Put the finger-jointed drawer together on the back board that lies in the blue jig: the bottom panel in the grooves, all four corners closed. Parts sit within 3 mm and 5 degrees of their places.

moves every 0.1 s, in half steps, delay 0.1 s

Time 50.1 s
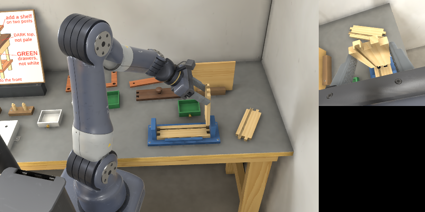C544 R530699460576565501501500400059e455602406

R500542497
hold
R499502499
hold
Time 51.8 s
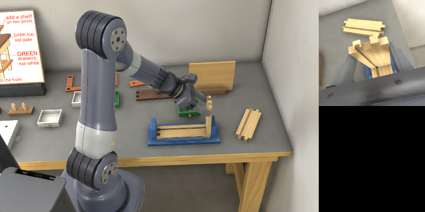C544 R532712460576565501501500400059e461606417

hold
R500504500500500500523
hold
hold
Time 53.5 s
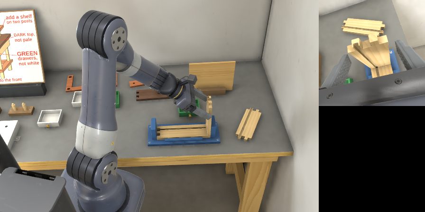C544 R531712460576565501501499400082e462606417

R456438491507506504500
R457438487513514510500
R468450481519520512500
R484466476523522514500
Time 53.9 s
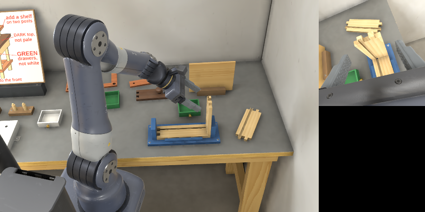C544 R522699458573568500494507400082e453601405

R495476470524524515500
R499480466523524516500
R503486465523524516500
R511492466524524515500
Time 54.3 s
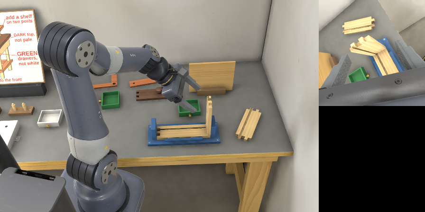C544 R521694451565576501475523406082e448599394

R519500468524524515500
R522506471524524515500
R526512475524526515500
R528516480523526516500
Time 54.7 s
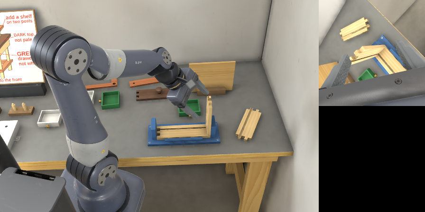C544 R524695444556583505455536418082e445599389

R529520487523524516500
R529522489524524515500
R530524492524524515500
R530524495524524515500
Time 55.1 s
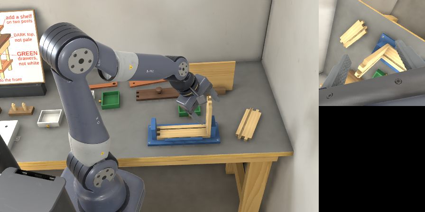C544 R531699441547587512436543436082e449599391

R530526495524524515500
R528526497524524515500
R528526499524524515500
R528526502524524515500
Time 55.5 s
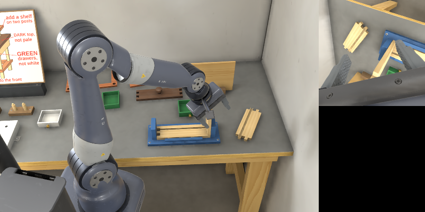C544 R537705441540590521421545458082e456600394

R528528502523524516500
R528526502523524514500
R526526502524524515500
R527526504524524515500
